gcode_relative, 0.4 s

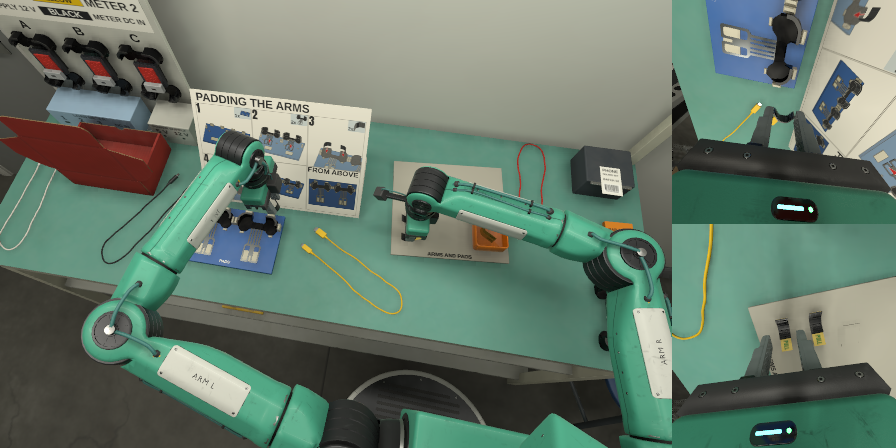R 555 177 61, -1 0 -100, 100 9 -1, 34. L 529 513 129, 0 -15 -99, 100 5 -1, 28. Base. Camera 145 271 996, 38 9 -92, 20 -98 -1

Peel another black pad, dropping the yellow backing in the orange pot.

T2 G91 G1 X-7.2 Y59.1 Z-2.7 A3.7 B1.6 C17.2 S26.6
